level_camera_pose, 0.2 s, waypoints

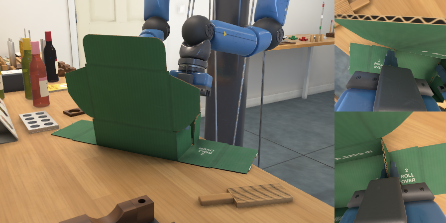R -168 351 898, -20 89 -41, -90 0 44, 6. L 40 277 768, -14 94 -32, -92 0 40, 0. Base. Camera 371, 0 30 95, 100 0 0
R458588475480589459410500544006 L510569442486594468408500540000 B500500500

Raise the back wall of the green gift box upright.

R458589475480589459410500544046 L510571442486594469408500540000
